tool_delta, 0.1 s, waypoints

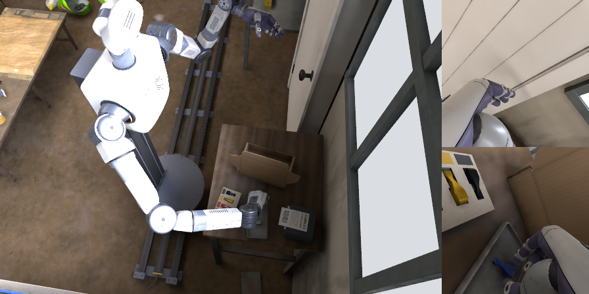R 126 1411 462, 39 92 -1, 1 0 100, 10, tips 15 29 124, 15 65 125, 7 43 74, -10 40 66, -21 40 59. L 167 984 1038, 38 21 -90, -84 -32 -43, 96, tips 15 12 123, 21 -106 124, 4 -106 125, -13 -107 122, -28 -104 102. Base. Camera 1435, -3 88 47, 100 3 0

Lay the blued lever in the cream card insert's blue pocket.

R500500500500501500499t500502500i500497500m500500500r500501499l500500499 L499499500 B500500500
